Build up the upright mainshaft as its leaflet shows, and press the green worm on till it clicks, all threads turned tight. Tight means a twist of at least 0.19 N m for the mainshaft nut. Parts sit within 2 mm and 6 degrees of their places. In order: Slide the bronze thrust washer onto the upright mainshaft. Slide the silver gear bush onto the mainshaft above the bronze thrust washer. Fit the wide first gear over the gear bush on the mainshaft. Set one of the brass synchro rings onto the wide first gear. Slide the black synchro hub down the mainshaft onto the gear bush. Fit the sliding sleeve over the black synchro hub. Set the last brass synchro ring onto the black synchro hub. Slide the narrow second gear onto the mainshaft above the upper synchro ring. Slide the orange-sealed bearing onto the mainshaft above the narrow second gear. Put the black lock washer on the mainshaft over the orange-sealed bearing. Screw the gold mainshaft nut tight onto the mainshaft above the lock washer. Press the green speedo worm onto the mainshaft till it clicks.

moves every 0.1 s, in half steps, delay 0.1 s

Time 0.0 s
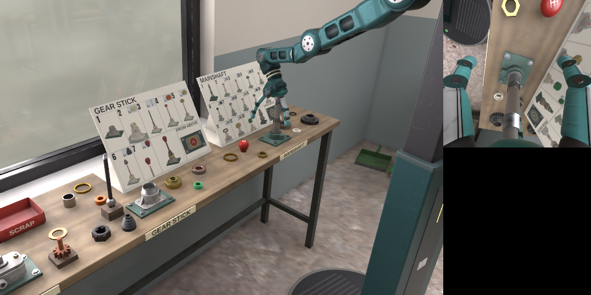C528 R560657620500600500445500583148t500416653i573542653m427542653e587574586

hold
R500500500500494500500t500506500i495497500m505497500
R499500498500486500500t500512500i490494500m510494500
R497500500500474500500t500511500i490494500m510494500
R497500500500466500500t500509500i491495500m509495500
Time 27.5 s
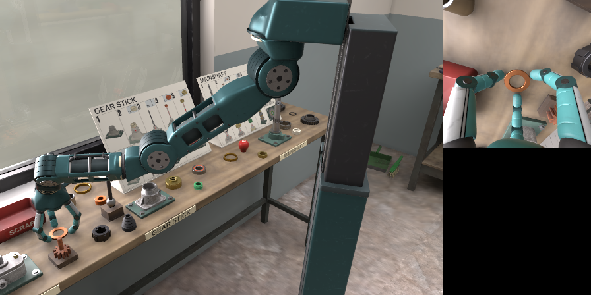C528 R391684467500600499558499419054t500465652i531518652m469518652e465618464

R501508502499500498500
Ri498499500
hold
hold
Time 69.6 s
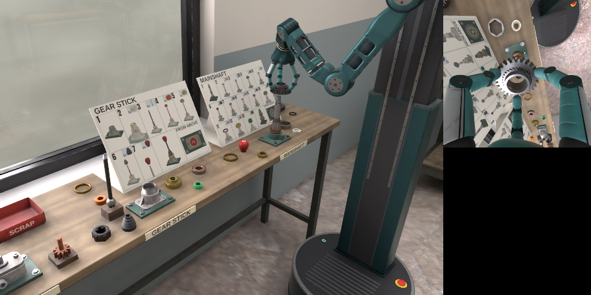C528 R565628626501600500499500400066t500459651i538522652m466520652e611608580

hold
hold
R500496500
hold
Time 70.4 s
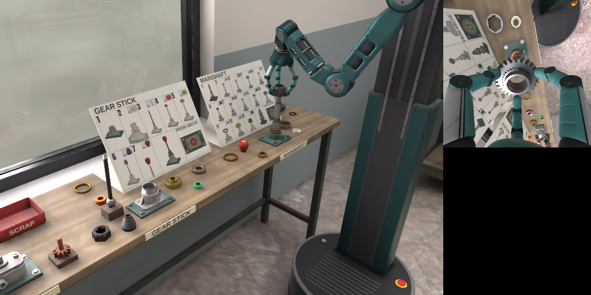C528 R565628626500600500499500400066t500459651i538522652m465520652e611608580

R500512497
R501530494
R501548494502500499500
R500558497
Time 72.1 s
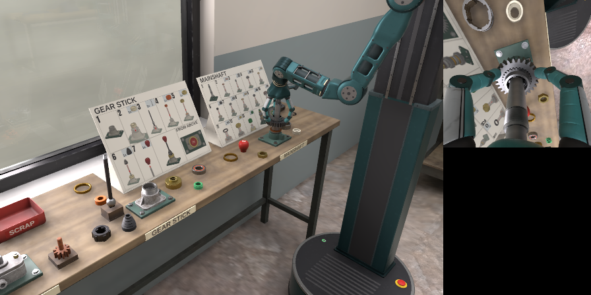C528 R565661625501600500499500400066t500459651i538522652m465520652e621613574

R500500500
Rt500519495i472484489m526485489
Rt500504500i490494498m507496498
Rt500493501i503502500m494504500
Rt500491501i505503500m491505500
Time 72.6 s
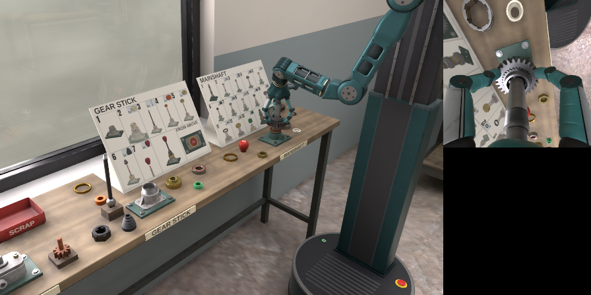C528 R565661625500600501499501400065t500460652i537522652m466520652e621613574

hold
Rt500496500m495503500
hold
hold
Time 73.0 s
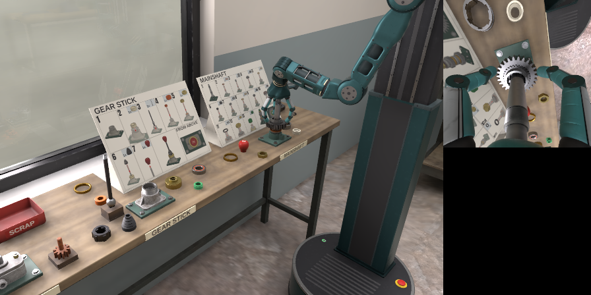C528 R565661625500600501499501400082t500450652i542524652m458525652e620612574

hold
R504498499493492500500
R506498501484484499500
R504496499480482500500
R502496499480482500500
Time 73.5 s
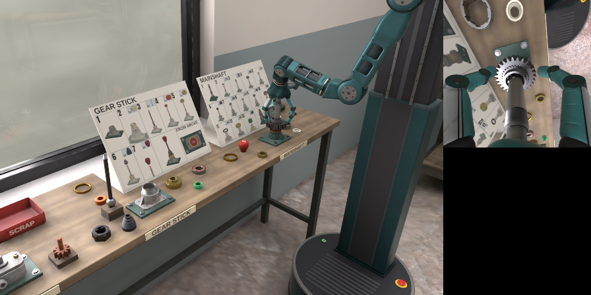C528 R566661625501600494506493400082t500450652i542525652m458525652e620612576

R500496497482482499500
R500498497480482497500
R502498496482482496500
R504498495482484496500
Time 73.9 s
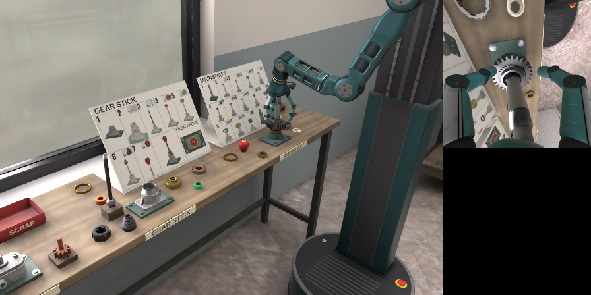C528 R566660624504598480519479404082t500450652i543525652m458525652e618611580

R505496486488490497500
R506492478
R506492474
R507494475
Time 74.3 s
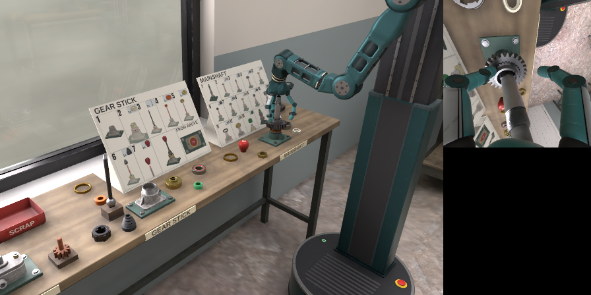C528 R567659621507596474524473407084t500448652i543525652m458525652e619611579

R506494478t500505500
R506496481t500507500
Rt500508500
R503500493t500511500
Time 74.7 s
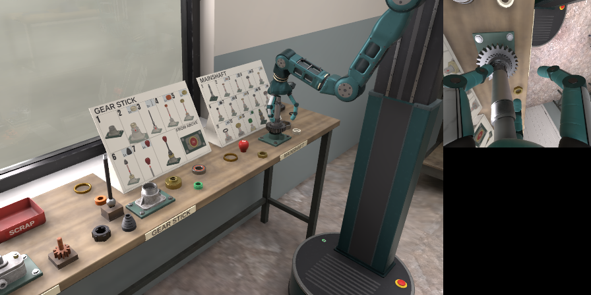C528 R568658618507596474524473407087t500443653i543525652m458525652e620612578

R499504506t500513500
R497508517500500500500t500514499
R493510525507500503500t500513499
R493510527515500504500
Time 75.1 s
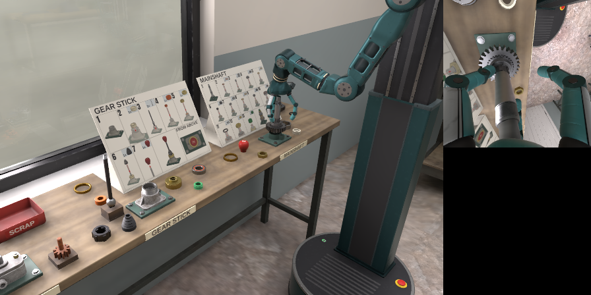C528 R567659620507596474524473407081t500452652i543525652m458525652e619611579

R495508524524500505500t500503499
R497506512527500507500t500495500
R497504507529500509500t500493501
R498502504526500508500t500494501
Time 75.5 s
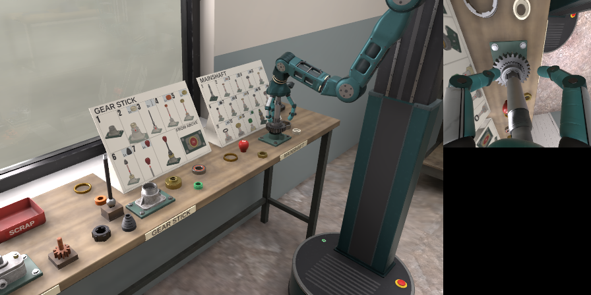C528 R566661625503600491525490404079t500455652i543525652m458525652e622613575

R500500503516500505500
hold
hold
hold
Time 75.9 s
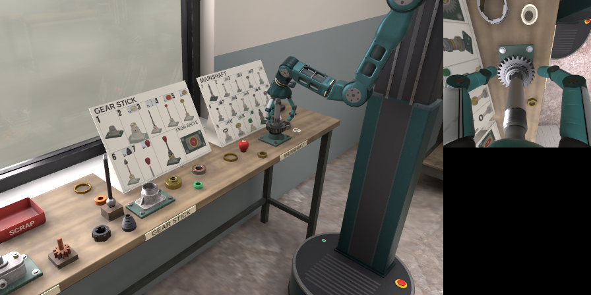C528 R566661626500600501525501403081t500451653i543525652m458525652e625614573

hold
hold
R500472500t500502500i498499500m502499500
R500440500t500507499i491495499m509495499
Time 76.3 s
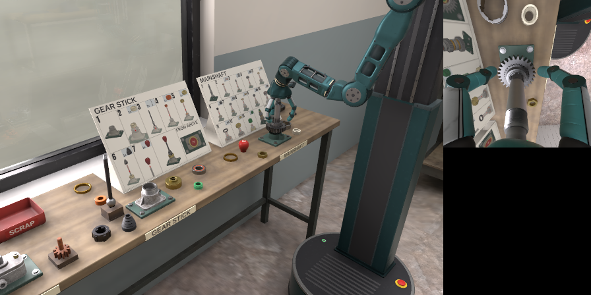C528 R566660626500600500525500403081t500451653i542525652m458525652e624614573

R500410500t500502500i497498500m503498500
R499396498i501500500m500500501
R491394491499496498500m497502501
R479408481499492498500i502501500
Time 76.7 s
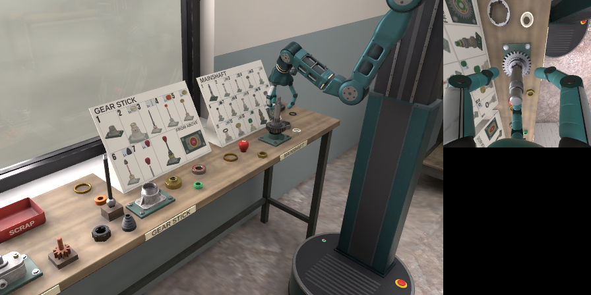C528 R565641626499600501525501403074t500454652i539523652m461522653e619612576

R452450458499482498500t500499500
R430496437499472498500
R421536429499470498500
R425558431500472500500
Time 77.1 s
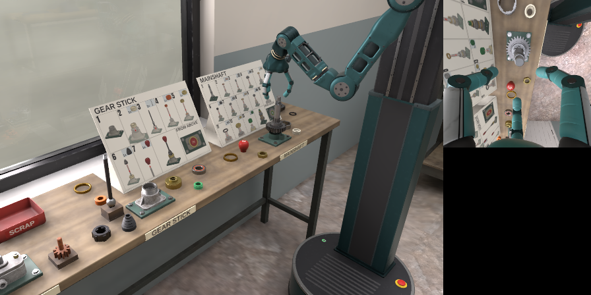C528 R554634616500600500540500408076t500453653i540523652m460523653e612610574

R427568434500474500500
R430570435498474501500
R429570436500474503500
R429570436500476503500
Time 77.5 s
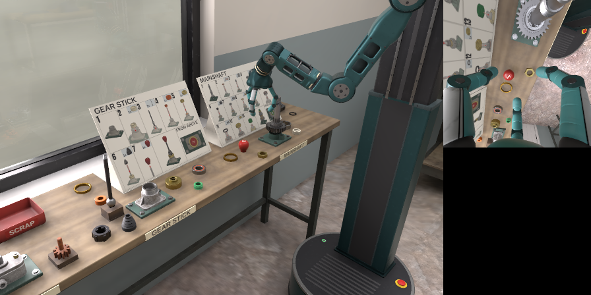C528 R539648602501600500556499417077t500453652i540523652m460523653e608609570

R427568434500478503500
R427568434500478503500
R430572437500480503500
R437574444500482503500
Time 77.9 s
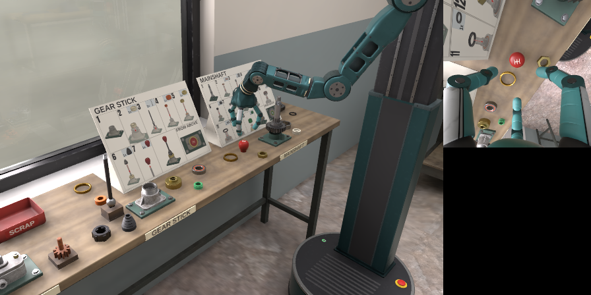C528 R524662589501600501569500428077t500453652i540523652m460523653e599604566

R460570465500488503500
R484560485
R499536498
R500512500
